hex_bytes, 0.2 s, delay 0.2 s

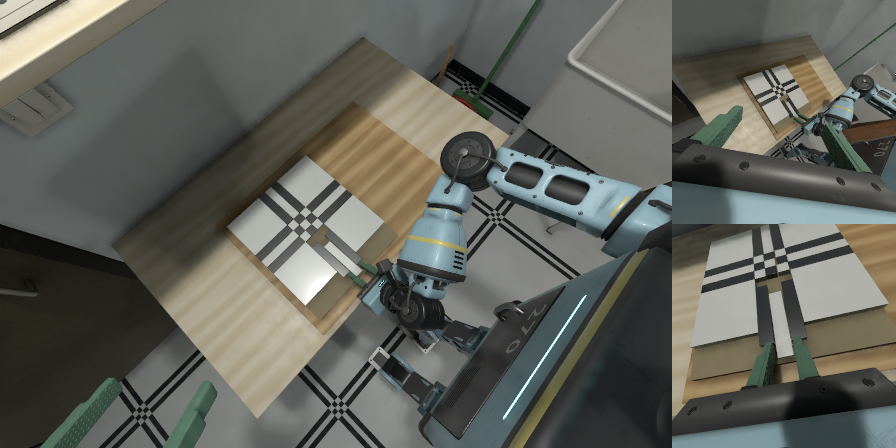R 45 767 136, -54 67 51, 69 0 73, 27. L -191 350 -65, 16 67 73, 97 -25 1, 110. Base. Camera 806, -1 95 32, 100 1 0

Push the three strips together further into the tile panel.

7A67FA7A57F95327FFC13800800800800800800000800800800
